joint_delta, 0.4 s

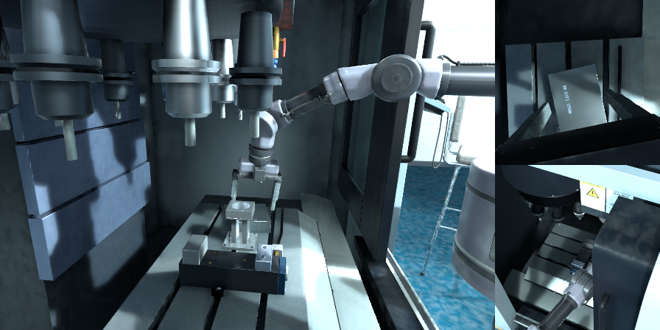R joints 59 80 37 -25 64 -129, 361 -602 66, -1 -20 -98, -84 53 -10, 110. Torso joints 282. Camera 885 50 408, -59 -77 -25, -79 61 1

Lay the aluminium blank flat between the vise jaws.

R501530466500502499500
